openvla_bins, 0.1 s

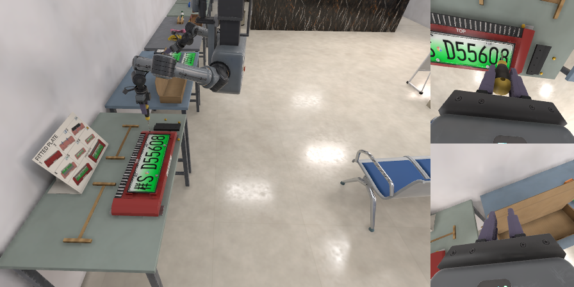R -372 -699 1861, -82 25 51, 27 -63 73, 26. L -416 -197 1449, -1 75 66, 7 -66 75, 31. Base. Camera 1100, 1 -76 -66

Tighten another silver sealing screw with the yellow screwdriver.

128 128 128 128 128 128 70 132 131 127 128 98 102 59 128 128 128
